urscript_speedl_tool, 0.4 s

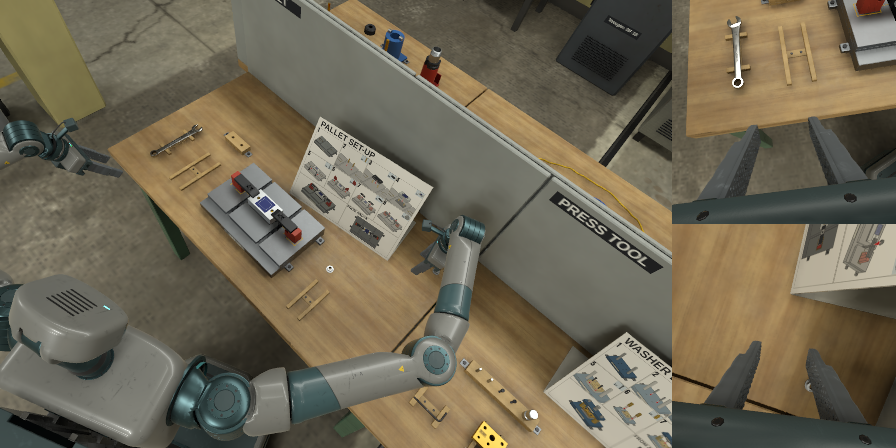R 377 1132 535, -18 98 11, 53 0 85, 56. L -570 1058 774, 38 85 37, 71 0 -71, 60. Base. Camera 1239, 9 86 50, 99 -10 0

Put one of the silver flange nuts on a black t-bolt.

speedl(in_tool([-0.132, 0.106, 0.096, 0.08, -0.33, -0.86]), a=5) # right
rq_move(144) # right
speedl(in_tool([0.000, 0.000, 0.000, 0.00, 0.00, 0.00]), a=5) # left
rq_move(136) # left
set_base([0.000, 0.000, 0.000])
